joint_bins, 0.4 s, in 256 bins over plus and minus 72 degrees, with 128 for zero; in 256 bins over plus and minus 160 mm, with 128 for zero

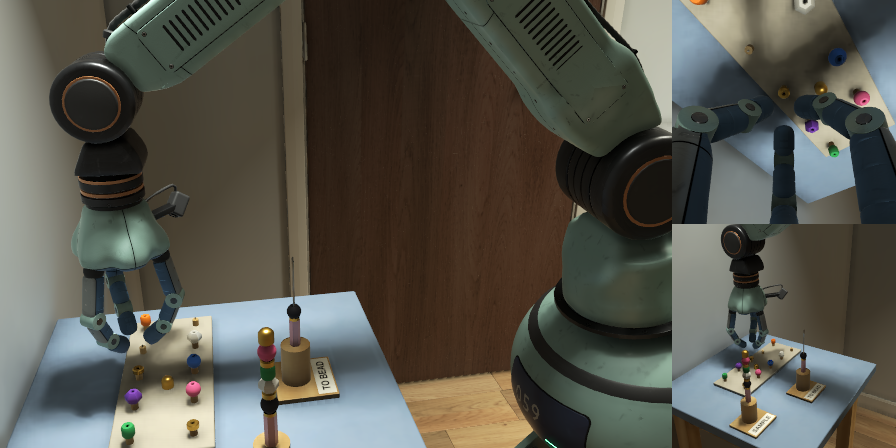R joints 11 25 90 2 54 -114, 505 -103 69, 0 -1 -100, -21 98 -1, 20, tips 0 -18 146, 15 9 146, -16 9 146. Torso joints 165. Camera 515 535 434, -33 -87 -38, -93 36 0

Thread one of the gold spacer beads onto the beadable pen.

128 129 128 128 127 128 36 128 128 128 128 128 128 128 128 128 128
